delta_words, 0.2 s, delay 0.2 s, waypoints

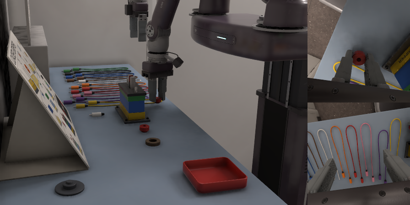R -56 205 1493, 0 100 0, 33 0 -94, 94. L 17 381 1299, 0 100 0, -82 0 -58, 27. Base. Camera 1264, 0 29 96, 100 -1 0

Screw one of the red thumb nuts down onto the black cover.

R left 1 tipaway 0 L left 29 up 66 near 14 ccw 28 close 4 B500501500
